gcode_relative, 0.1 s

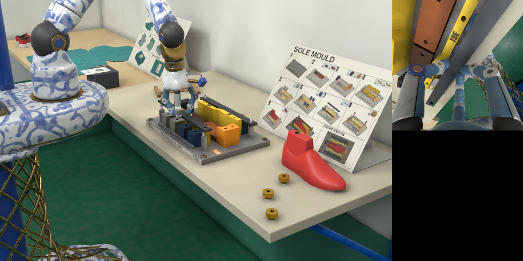R 377 -213 918, 9 0 -100, -100 2 -9, 19, tips 0 -26 147, 8 10 142, -7 10 141. Base. Camera -334 -1479 1487, 48 78 -40, 85 -52 -1

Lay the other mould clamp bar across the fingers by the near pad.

G91 G1 X0.1 Y-0.5 Z-0.5 A0.0 B0.0 C0.0 S3.7
